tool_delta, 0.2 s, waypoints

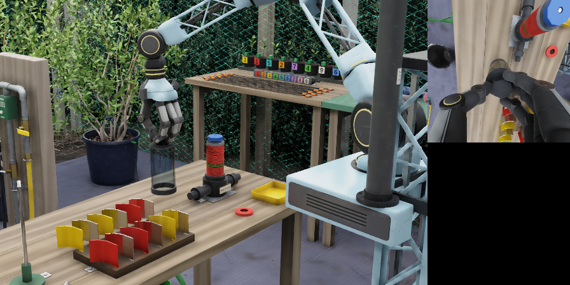R -162 528 1867, 5 100 -4, 80 -6 -60, 39, tips 0 -25 175, 30 17 176, 0 36 179, -30 14 175. Camera 745, 0 28 96, 100 0 0

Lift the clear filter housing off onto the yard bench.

R500498528500500500485t500518493i500498499m500472492r500499500
